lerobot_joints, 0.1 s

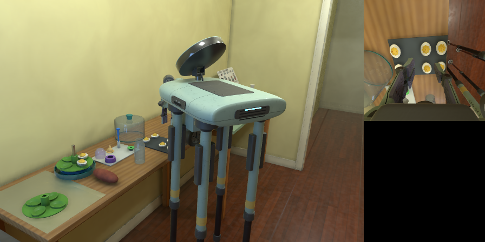R joints 76 106 -54 132 -53 103 -48, 503 -17 153, 0 1 -100, -91 -42 0, 46. Torso joints 615. Base. Camera -1044 748 755, 83 -46 -33, -48 -88 3
{"j1.pos": 75.6, "j2.pos": 106.3, "j3.pos": -54.1, "j4.pos": 131.9, "j5.pos": -52.8, "j6.pos": 103.1, "j7.pos": -48.5, "grip.pos": 39, "t1.pos": 615.3, "forward.pos": 0.0, "left.pos": 0.0, "turn_left.pos": 0.0}

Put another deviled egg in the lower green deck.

{"j1.pos": 79.1, "j2.pos": 103.8, "j3.pos": -58.7, "j4.pos": 135.2, "j5.pos": -57.5, "j6.pos": 100.5, "j7.pos": -51.0, "grip.pos": 39, "t1.pos": 615.8, "forward.pos": 0.0, "left.pos": 0.1, "turn_left.pos": 0.0}
